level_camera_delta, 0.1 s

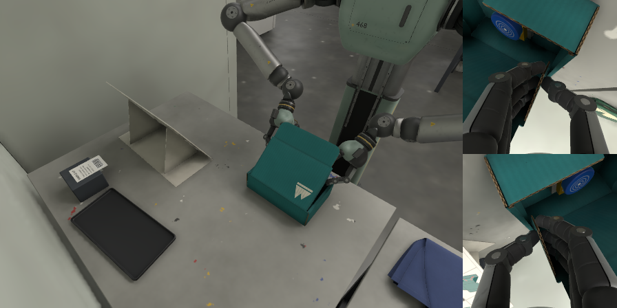R 131 667 686, -34 62 -71, 65 -38 -65, 0, tips 0 -9 144, 23 4 146, 0 7 147, -23 12 148. L 291 665 542, -69 61 -40, 70 42 -58, 0, tips 0 10 144, 23 -2 145, 0 -6 147, -23 -11 148. Base. Camera 1583, -2 71 71, 100 3 0

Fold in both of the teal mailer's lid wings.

R500501500500500500500t500499500i500501500m500501500r500501500 L500502499501500500500t500493496i500501500m500506497r500512495 B500500500
